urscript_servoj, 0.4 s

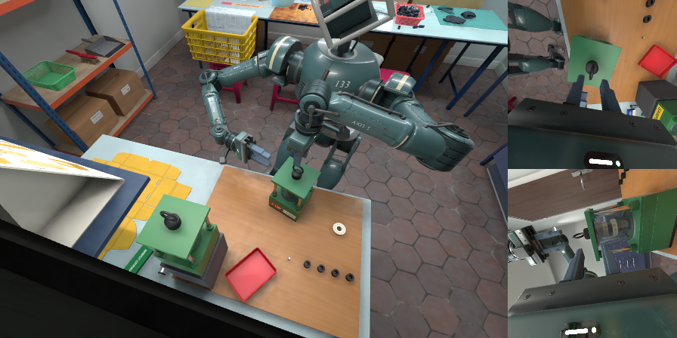R joints 61 52 -77 108 -14 39 -7, 415 -25 197, -4 100 0, 0 0 -100, 32. L joints 112 29 -85 98 112 -103 -15, 414 90 294, 0 0 -100, 100 4 0, 30. Torso joints 346. Base. Camera 823 243 816, -46 -37 -81, -61 79 -1
servoj([1.0670, 0.9151, -1.3377, 1.8763, -0.2521, 0.6737, -0.1160]) # right
rq_move(182) # right
servoj([1.9635, 0.5072, -1.4849, 1.7147, 1.9587, -1.7897, -0.2661]) # left
rq_move(185) # left
set_torso([0.346])
set_base([0.000, 0.000, 0.0000])

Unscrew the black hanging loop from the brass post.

servoj([1.0825, 0.8186, -1.3641, 1.8695, -0.2854, 0.5845, -0.0934]) # right
servoj([1.8993, 0.5283, -1.5197, 1.7886, 1.8981, -1.7206, -0.2380]) # left
set_torso([0.345])
set_base([0.000, 0.000, 0.0001])
